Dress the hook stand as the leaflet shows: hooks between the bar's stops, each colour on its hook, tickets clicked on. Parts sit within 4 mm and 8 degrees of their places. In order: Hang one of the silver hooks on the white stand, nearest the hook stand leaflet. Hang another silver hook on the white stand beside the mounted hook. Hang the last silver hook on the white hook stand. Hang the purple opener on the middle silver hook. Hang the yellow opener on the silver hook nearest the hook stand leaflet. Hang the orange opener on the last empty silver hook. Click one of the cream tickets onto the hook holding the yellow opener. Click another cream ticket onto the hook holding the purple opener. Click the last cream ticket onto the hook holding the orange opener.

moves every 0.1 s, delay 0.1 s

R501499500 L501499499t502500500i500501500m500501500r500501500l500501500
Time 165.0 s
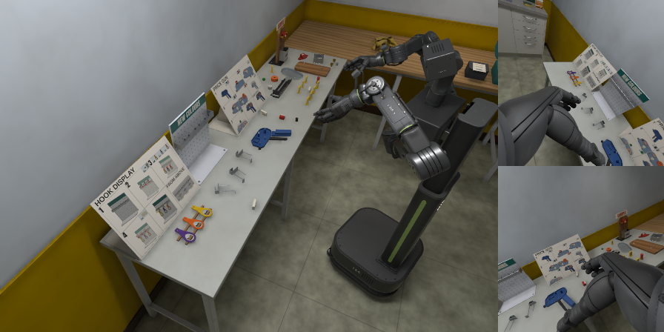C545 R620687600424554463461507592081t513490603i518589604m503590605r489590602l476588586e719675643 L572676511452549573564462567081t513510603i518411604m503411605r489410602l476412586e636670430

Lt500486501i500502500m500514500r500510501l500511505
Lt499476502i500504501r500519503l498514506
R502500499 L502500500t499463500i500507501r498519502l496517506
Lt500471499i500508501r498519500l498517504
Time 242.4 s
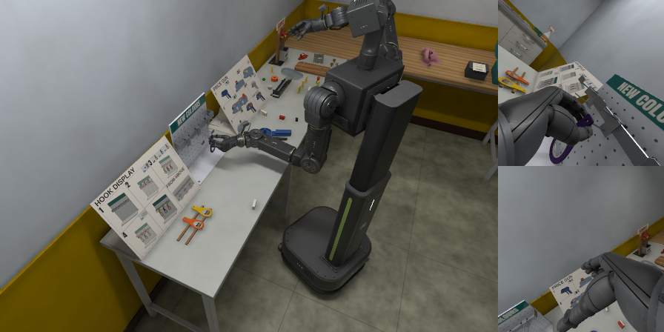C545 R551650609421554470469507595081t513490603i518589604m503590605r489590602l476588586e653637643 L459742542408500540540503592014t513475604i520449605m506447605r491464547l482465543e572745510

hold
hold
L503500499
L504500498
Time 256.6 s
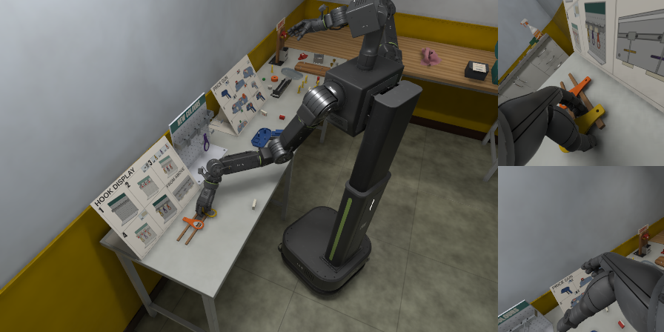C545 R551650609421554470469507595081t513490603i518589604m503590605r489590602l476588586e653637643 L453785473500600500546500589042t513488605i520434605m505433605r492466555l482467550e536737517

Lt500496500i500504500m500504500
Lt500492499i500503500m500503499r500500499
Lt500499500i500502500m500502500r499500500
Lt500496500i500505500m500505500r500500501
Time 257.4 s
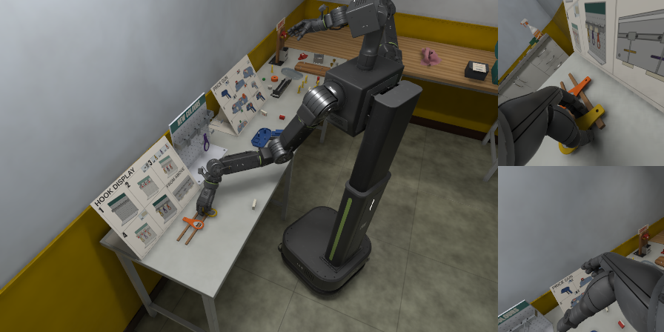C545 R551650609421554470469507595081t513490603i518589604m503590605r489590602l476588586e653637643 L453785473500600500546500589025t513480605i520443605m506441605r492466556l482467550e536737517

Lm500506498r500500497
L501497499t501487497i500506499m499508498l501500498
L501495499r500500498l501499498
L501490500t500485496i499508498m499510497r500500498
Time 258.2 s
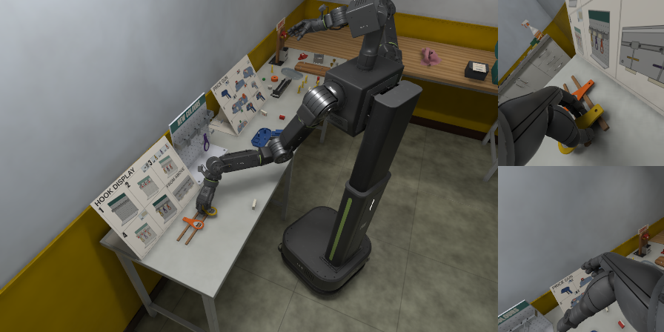C545 R551650609421554470469507595081t513490603i518589604m503590605r489590602l476588586e653637643 L453779473500600500546500589022t513477604i520445605m505441605r492467550l482466545e536737518

L501481500t501481494m500511496r500499498
Li499508498l500499499
L500494499l500499499
Lr500499499
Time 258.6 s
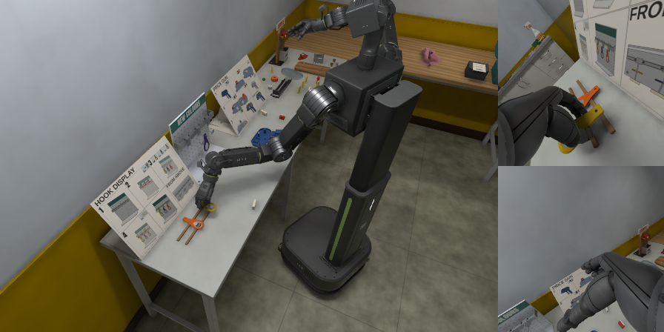C545 R551650609421554470469507595081t513490603i518589604m503590605r489590602l476588586e653637643 L453774473500600500546500589022t513477604i520445605m506441605r492466548l482465543e535737519

Lt502481494
hold
hold
L501499500500502502500r499499499
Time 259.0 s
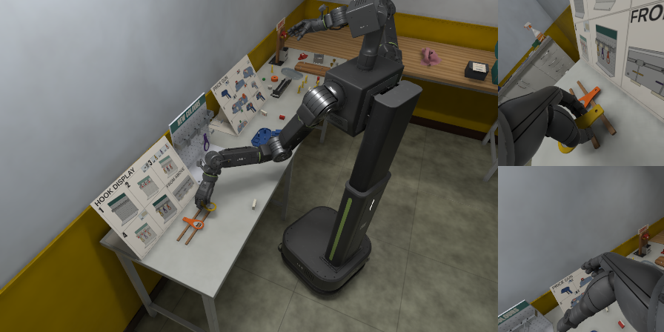C545 R551650609421554470469507595081t513490603i518589604m503590605r489590602l476588586e653637643 L453773473500600500546500589022t513477604i520445605m506441605r492465547l482465543e535737519

L501498500500504504500
L501497500500507507500
L500496499499510510500
L500495499499513513500
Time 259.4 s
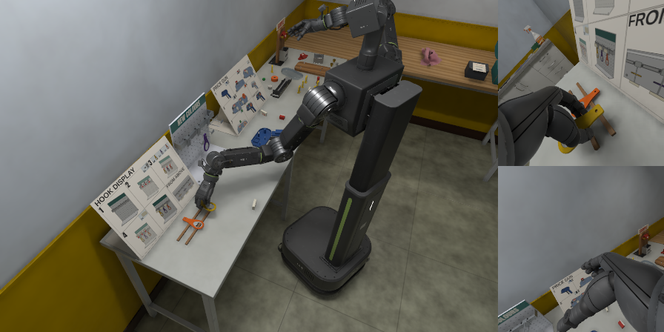C545 R551650609421554470469507595081t513490603i518589604m503590605r489590602l476588586e653637643 L452773473495600500551502586022t513477604i520445605m506441605r491464547l482465543e538738518

L499493499499516515500
L498491500500517516500
L496489500500517517500
L495488500500518517500
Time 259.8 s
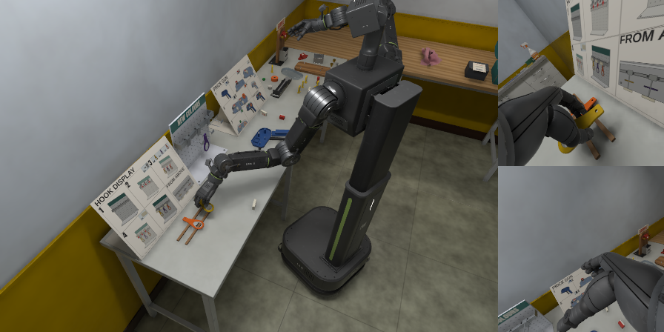C545 R551650609421554470469507595081t513490603i518589604m503590605r489590602l476588586e653637643 L451771473479598501564513576022t513477604i520445605m506441605r491464547l482465543e547742514

L494487501500518516500
L494486501501518515500
L493486502501519515500
L493486503502519515500
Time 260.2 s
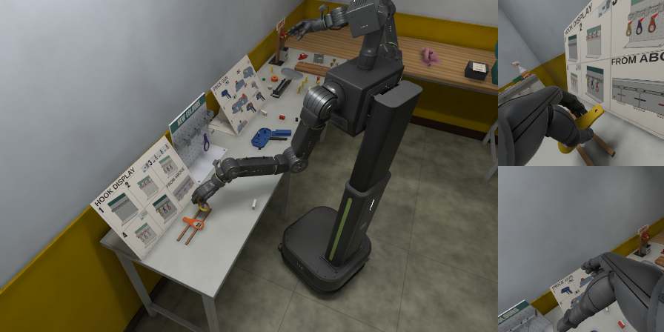C545 R551650609421554470469507595081t513490603i518589604m503590605r489590602l476588586e653637643 L448766474463592507575526561022t513477604i520445605m506441605r491464547l482465543e554744505

L493486504503519515500
L493487504505519514500
L494488506506519514500
L496489507508519513500
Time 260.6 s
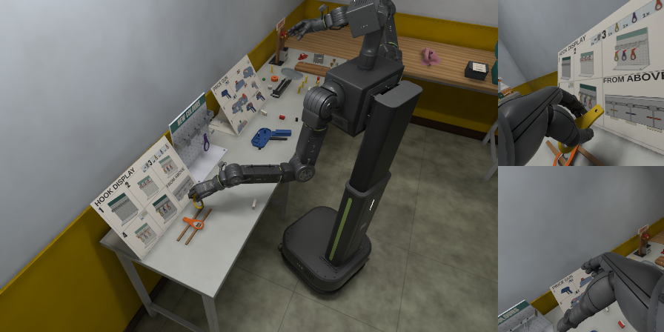C545 R551650609421554470469507595081t513490603i518589604m503590605r489590602l476588586e653637643 L445762476451585519581537545022t513477604i520445605m506441605r491464547l482465543e559743490

L499490508510518513500
L503493510513515511500
L507496512516512510500
L511499515519507509500
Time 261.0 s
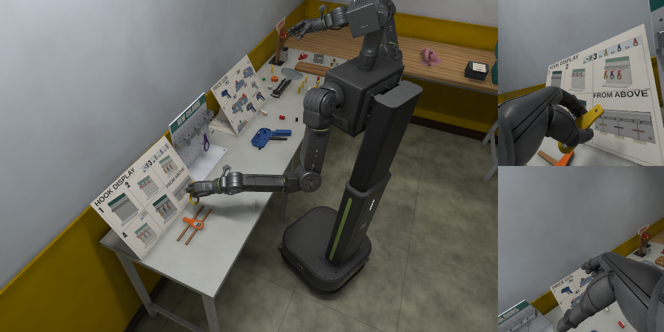C545 R551650609421554470469507595081t513490603i518589604m503590605r489590602l476588586e653637643 L444758480445574538583545533022t513477604i520445605m506441605r491464547l482465543e562738473

L515502518521503508500
L518502522522499507500
L519501526522497506500
L519498529522495506500
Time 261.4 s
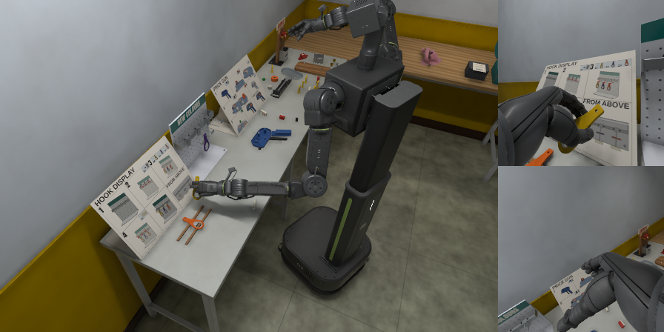C545 R551650609421554470469507595081t513490603i518589604m503590605r489590602l476588586e653637643 L448758487439557555580545541022t513477604i520445605m506441605r491464547l482465543e567734466

L517495531522493507500
L515492533521492507500
L512489533521491507500
L509487533521490507500
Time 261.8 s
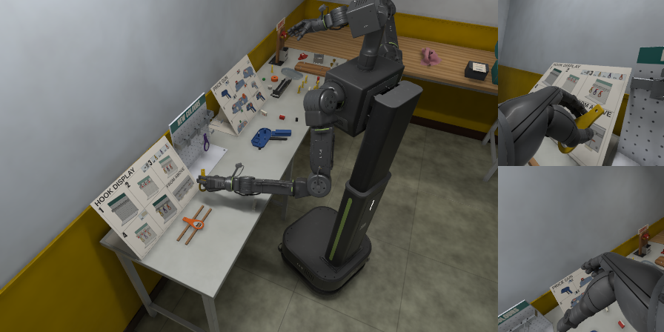C545 R551650609421554470469507595081t513490603i518589604m503590605r489590602l476588586e653637643 L453756498431537562572538558022t513477604i520445605m506442605r491464547l482465543e572737471

L507486531520489507500
L504486531520488506500
L502487529519487505500
L499488530519487503500e501511548
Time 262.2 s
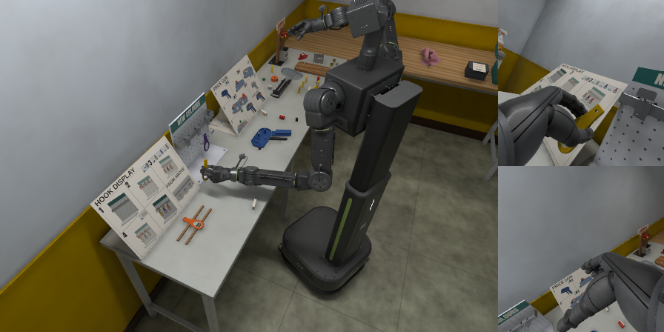C545 R551650609421554470469507595081t513490603i518589604m503590605r489590602l476588586e653637643 L454751508421517558561528574022t513477604i520445605m506442605r491464547l482465543e575742486

L497490530519487501500e496508542
L496493528518488499500e493505534
L496495526516489498500e491504528
L497497521512491498500e491502520
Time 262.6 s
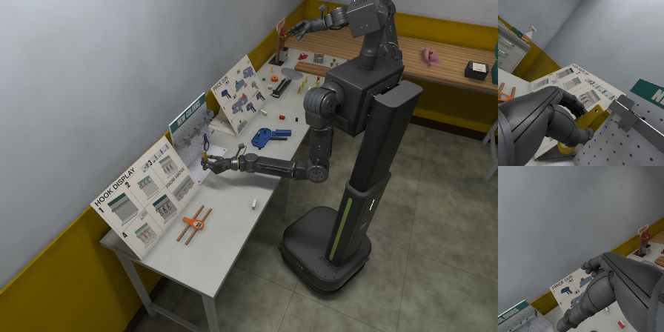C545 R551650609421554470469507595081t513490603i518589604m503590605r489590602l476588586e653637643 L453748518412505548548512587022t513477604i520445605m506442605r491464547l482465543e573744499

L498498515509494498500e492501513
L499498508e495501507
Le497501503
L500499500
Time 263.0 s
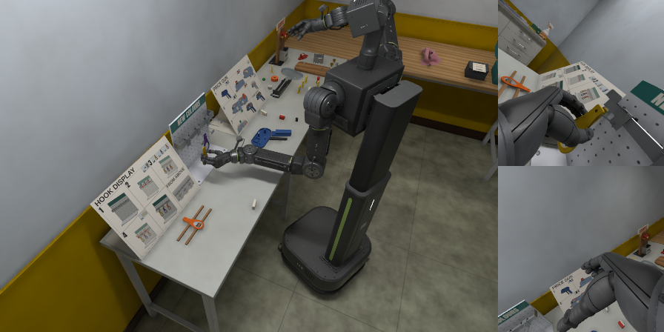C545 R551650609421554470469507595081t513490603i518589604m503590605r489590602l476588586e653637643 L452747523409502542542502591022t513477604i520445605m506442605r491464547l482465543e571745502

hold
hold
L499500500e496500497
L497500500500499501500e492500493
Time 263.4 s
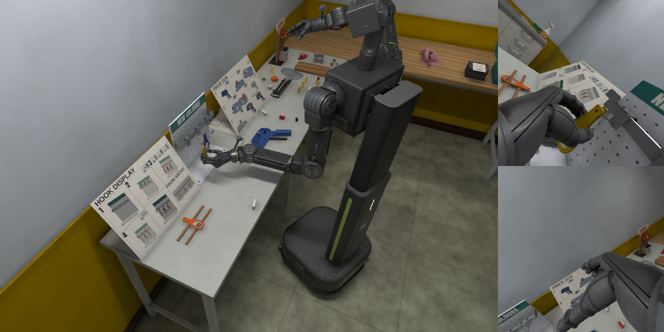C545 R551650609421554470469507595081t513490603i518589604m503590605r489590602l476588586e653637643 L452747523409502542542502591022t513477604i520445605m506442605r491464547l482465543e571745502

L495501501501499502500e489499491
L494501501501500502500e487499491
L493500502e487499492
L493500502e487500493
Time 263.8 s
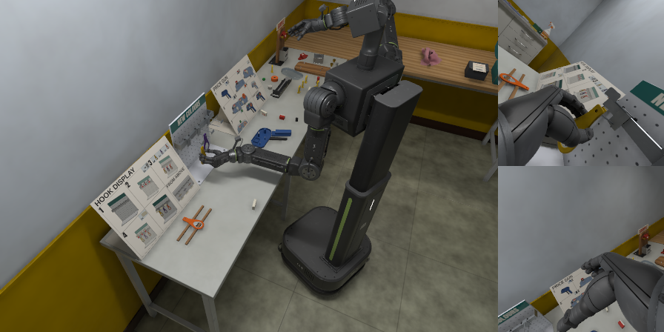C545 R551650609421554470469507595081t513490603i518589604m503590605r489590602l476588586e653637643 L449748523409500542542502591022t513477604i520445605m506442605r491464547l482465543e567745499

L493500503e487500494
L493499503e487499494
L492499504e486499496
L490499504e484498496
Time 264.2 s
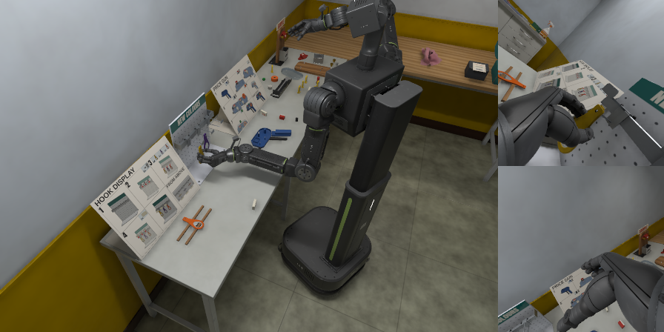C545 R551650609421554470469507595081t513490603i518589604m503590605r489590602l476588586e653637643 L447748524409500542542502591022t513477604i520445605m506442605r491464547l482465543e563744497

L489500506e482498498
L488500506e482498498
L490500505t502482494i499508497m499510497e484498497
L493500503e486498496
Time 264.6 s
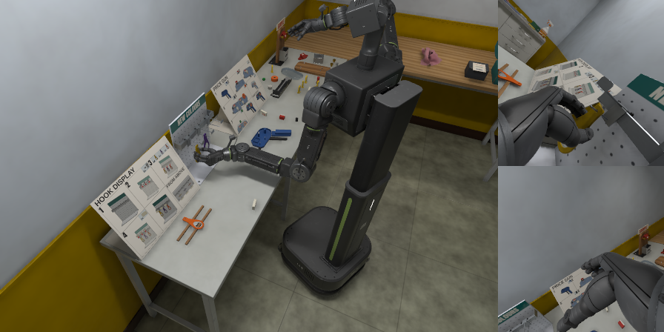C545 R551650609421554470469507595081t513490603i518589604m503590605r489590602l476588586e653637643 L443748527409500542542502591022t513477604i520445605m506442605r491464547l482465543e557744496

L496499501
Lt502480493i499509497m499511496
Lt502479493i499510497m499512496
hold
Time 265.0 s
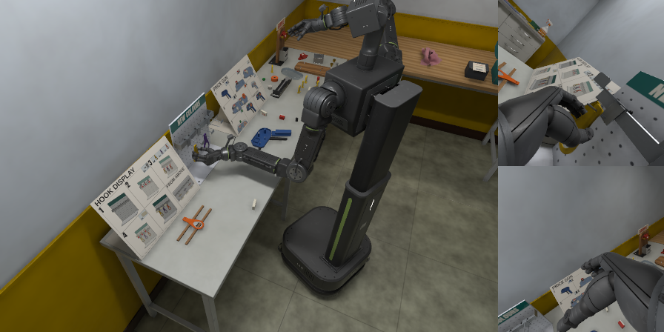C545 R551650609421554470469507595081t513490603i518589604m503590605r489590602l476588586e653637643 L441748527409500542542502591021t513477604i520445605m505442605r491464547l482465543e555743495

hold
Lt501489497i499505499m500506498
Lt500499500i500499500m500499500
Lt500501500i500499500
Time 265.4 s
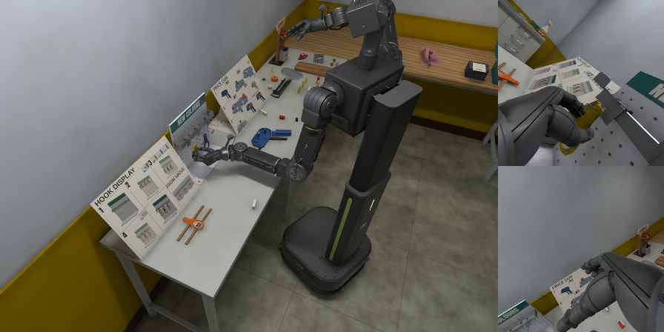C545 R551650609421554470469507595081t513490603i518589604m503590605r489590602l476588586e653637643 L441748527409500542542502591023t513478604i520445605m505441605r491464547l482465543e555743495

Lt500501500i500498500m500498500
Lt500501500i500498500m500498500
Lt500502500i500497500m500497500
Lt500508500i500492501m500493500r500500502l500501503
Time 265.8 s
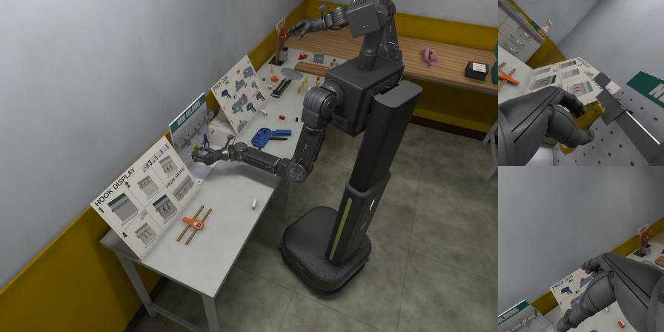C545 R551650609421554470469507595081t513490603i518589604m503590605r489590602l476588586e653637643 L441748527409500542542502591028t513480605i520442605m505438605r491464547l482465543e555743495

Lm500495500r500501503
Lt499506500i500494500r500502506l500502505
Lr500501503
Ll500500502
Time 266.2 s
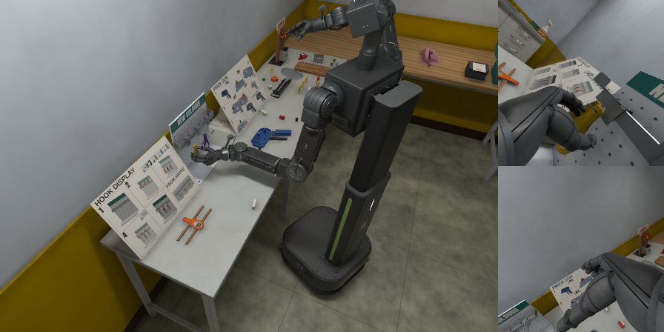C545 R551650609421554470469507595081t513490603i518589604m503590605r489590602l476588586e653637643 L441748527409500542542502591041t513488605i520434605m505433606r491466552l481467547e555743495

Li500499500r500500502l501500501
L502500499l501500501
L505500497e500499494
L511499494r500500502l500500501e503498486
L518499491l500500501e506497477
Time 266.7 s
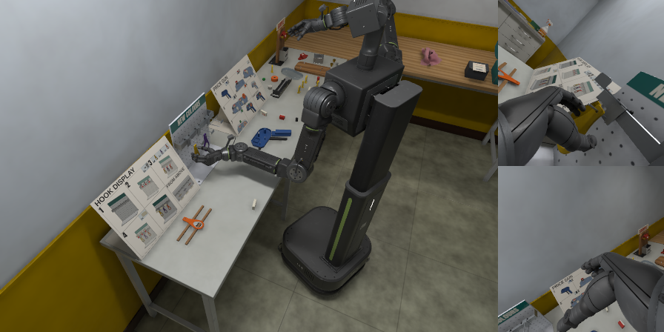C545 R551650609421554470469507595081t513490603i518589604m503590605r489590602l476588586e653637643 L443748526409500542542502591042t512488605i520434605m505433606r491466554l482467549e556743493

L525499488e510495469
L531500485e515494469
L530499485e519495474
L526499487e518496482
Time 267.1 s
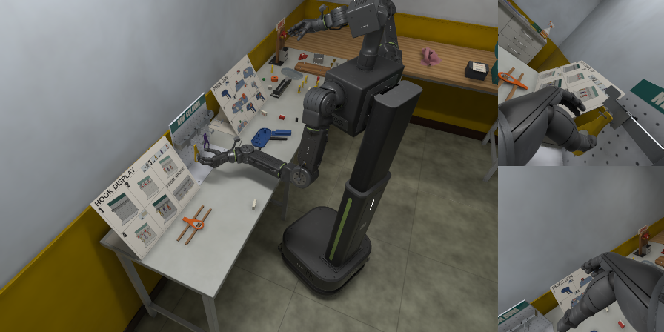C545 R551650609421554470469507595081t513490603i518589604m503590605r489590602l476588586e653637643 L452748522409500542542502591042t512488605i520434605m505433606r491466555l482467550e561741483

L518499492
hold
hold
hold
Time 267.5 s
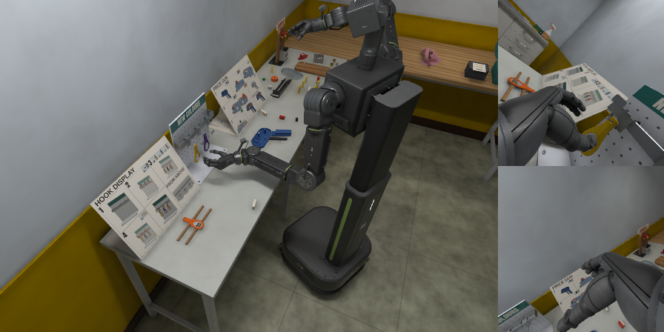C545 R551650609421554470469507595081t513490603i518589604m503590605r489590602l476588586e653637643 L456748520409500542542502591042t512488605i520434605m505433606r491466555l482467550e564741480

hold
hold
L500500496499500498500t500497500i500503500m500503500
L499500494497500496500i500501500m500502500
L497501489495499491500t501489499i500505500m500505499r500500499l501500499
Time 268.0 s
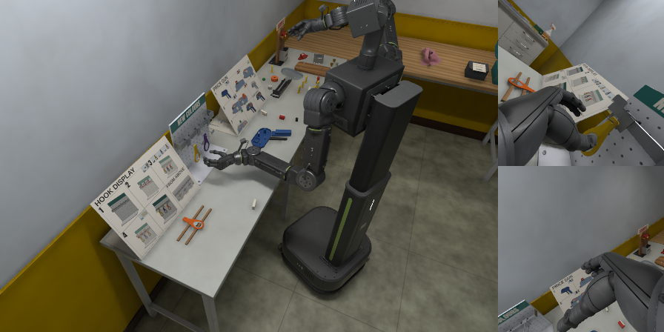C545 R551650609421554470469507595081t513490603i518589604m503590605r489590602l476588586e653637643 L456748519409502542542502591039t513486605i520435605m505435605r491466555l482467550e564741480

L495502484494499487500t500499500i500501500m500501500r500500501l501500500
L493503478492500483500t500491499i500505500m500505499r500500499
L491503475491500480500t500502500i500501500m501500500r500500501l500500501
L490503472490500479500t500502500
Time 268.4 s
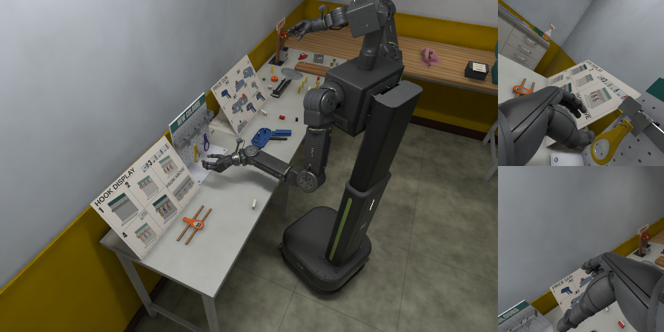C545 R551650609421554470469507595081t513490603i518589604m503590605r489590602l476588586e653637643 L454750513411521540542502591028t513479604i520439605m505439605r491466555l482467550e563739475

L489503470490500478500i500499500
L488503467490500478500
L487503467490500478500
L487504466490500478500
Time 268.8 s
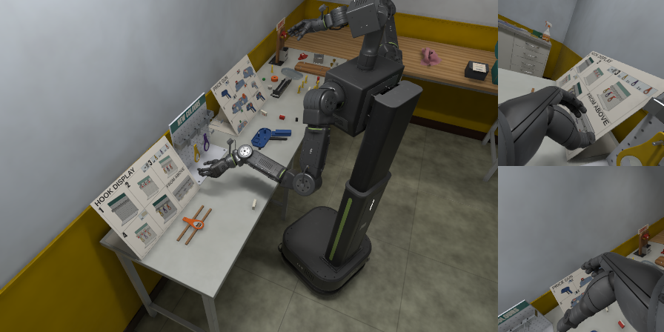C545 R551650609421554470469507595081t513490603i518589604m503590605r489590602l476588586e653637643 L450752502420547536542502591033t513483604i520438605m506438605r491466556l482467550e557733465

L484502465489500479500e488502507
L484500466490499481500e509537574
L488503470492499483500e513550629
L494510475493500483500e499535632
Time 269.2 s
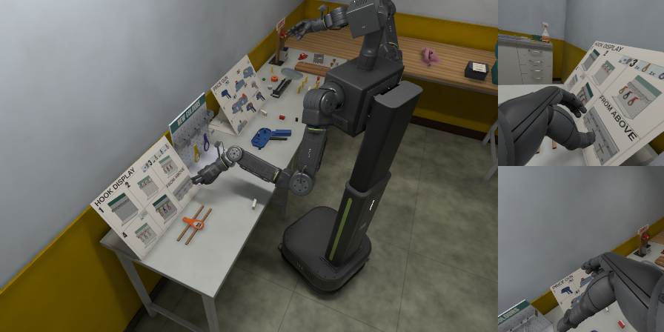C545 R551650609421554470469507595081t513490603i518589604m503590605r489590602l476588586e653637643 L444752490433567530542502591033t513483604i520438605m506437605r491466556l482467550e556740480

L495516475492500481500e481512586
L492516471490500480500e468497534
L488515466490499479500
L486514464489499478500e460488493
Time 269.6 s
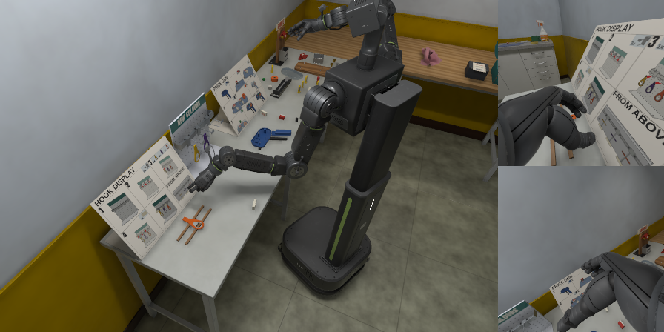C545 R551650610421554470469508595081t513490603i518589604m503590605r489590602l476588586e653637643 L442758481450583523543501590033t513483604i520438605m506437605r491466556l482467550e547742499

L486515465489499478500e458486500
L486517468489499478500e457484508
L487520471490499478500e457481511
L488522473490499479500e458479511
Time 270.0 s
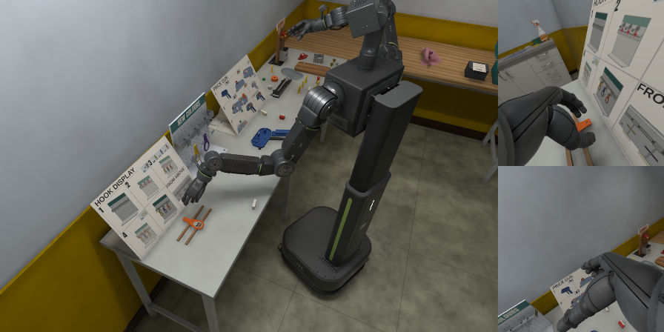C545 R551650609421554470469507595081t513490603i518589604m503590605r489590602l476588586e653637643 L438765469473596512542500591033t513483604i520438605m506437605r491466556l482467550e533737500

L489522476490500480500e461478508
L491521479491500482500e465478505
L494517485493500486500e472480503
L496512490494500490500e480484501
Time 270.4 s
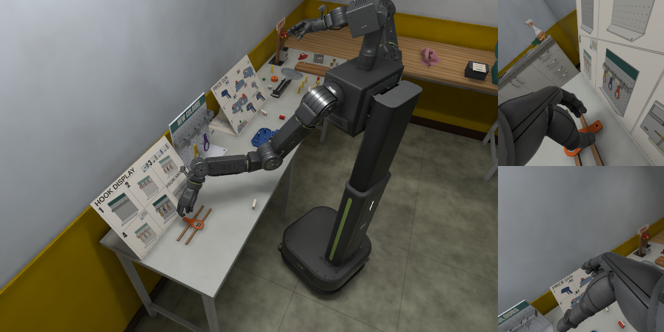C545 R551650609421554470469507595081t513490603i518589604m503590605r489590602l476588586e653637643 L435772461495600503542499591033t513483604i520438605m506437605r491466556l482467550e521730502

L499507495e488491501
hold
L501500499
L501498500500500500500
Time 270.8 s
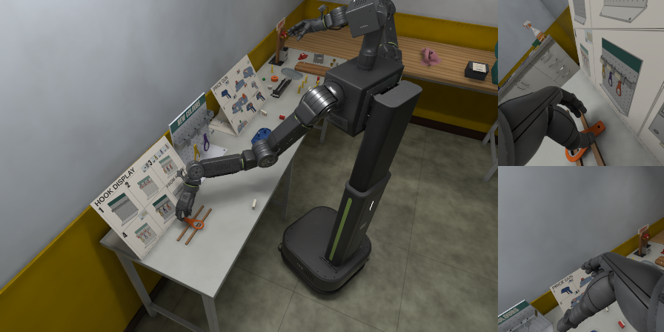C545 R551650609421554470469507595081t513490603i518589604m503590605r489590602l476588586e653637643 L434774460500600500543500590033t513483604i520438605m506437605r491466556l482467550e518728502

hold
L501499500
L501503500
L502509500e498499505
L502517501e497498506
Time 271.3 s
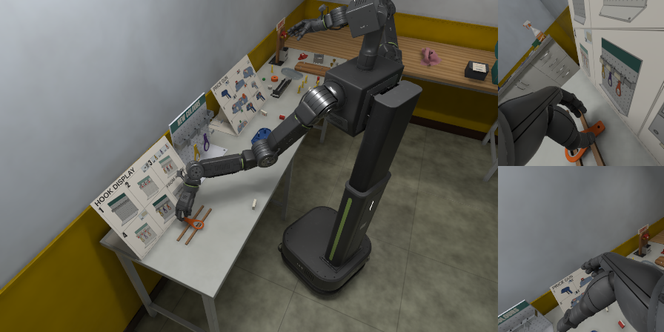C545 R551650609421554470469507595081t513490603i518589604m503590605r489590602l476588586e653637643 L434776460500600500543500591033t513483604i520438605m506437605r491466556l482467550e518727502

L502523501
L502523501
L502518500
L502511500
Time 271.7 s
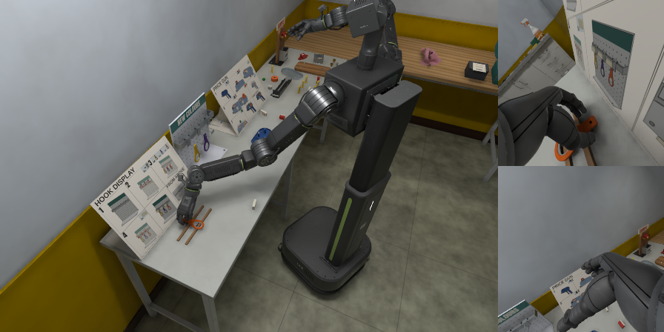C545 R551650609421554470469507595081t513490603i518589604m503590605r489590602l476588586e653637643 L435783460500600500543500590033t513483604i520438605m506437605r491466556l482467550e517727502

hold
L501501500
hold
hold
hold
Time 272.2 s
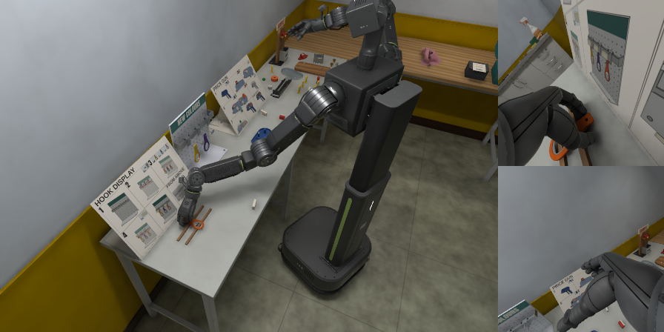C545 R551650609421554470469507595081t513490603i518589604m503590605r489590602l476588586e653637643 L435785460500600500543500590033t513483604i520438605m506437605r491466556l482467550e517727502

hold
hold
L502498500
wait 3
Lt500494500i500505500m499505500
Lt500490500i500510500m499511500
Lt500494499i500503499m500502499
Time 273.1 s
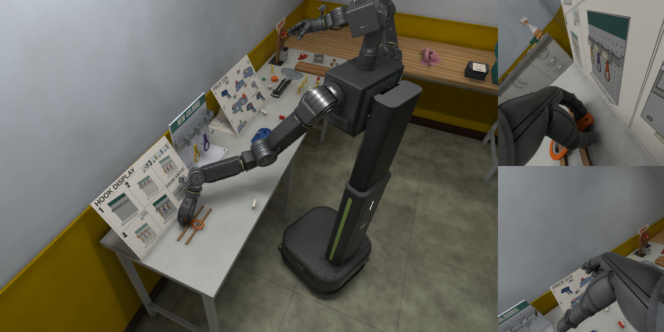C545 R551650609421554470469507595081t513490603i518589604m503590605r489590602l476588586e653637643 L435785460500600500543500590028t513481604i520441605m505440605r491466556l482467550e517727502

Lt500499500i500501500m500501500
Lt500497500i500503500m500504500
Lt500498501i500503501m500504501
Lt500497500i500504500m500504500
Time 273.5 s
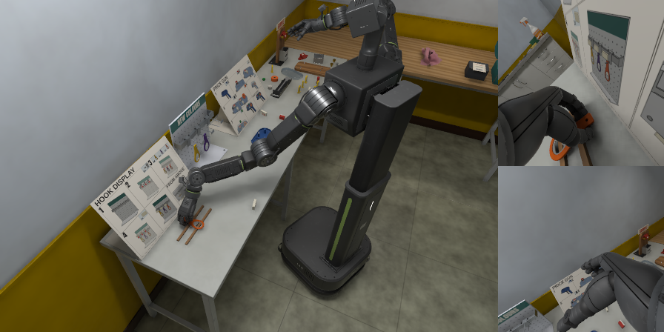C545 R551650609421554470469507595081t513490603i518589604m503590605r489590602l476588586e653637643 L435785460500600500543500590018t513476604i520446605m505445605r491466556l482467550e517727502

Lt500492498i499503499m500502499r500500499l500500499
Lt501484494i499506497m500506496r500500497l500500498
Lt502482493i499507497m500507496l501500498
L501498500t502482494i499510497m499510496l501499498
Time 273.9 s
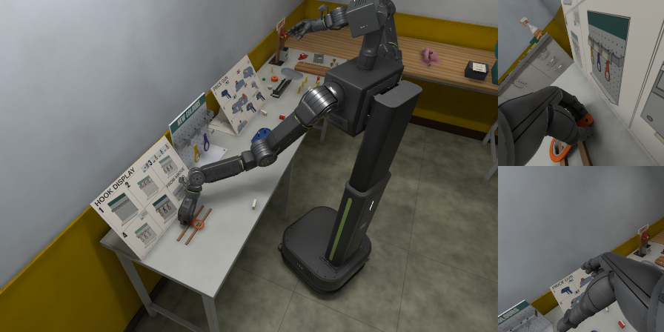C545 R551650609421554470469507595081t513490603i518589604m503590605r489590602l476588586e653637643 L435785460500600500543500590014t513473604i520447605m505446605r491466554l482467549e517727502

L501496500t502480493i498512497m499511496r500500498l501499498
L501492500t502480492i498512496m499512495r500500498
L502487500m500511496r500500498l500500498
L502481500t502481493i499510497m500509497r500500498l500500498
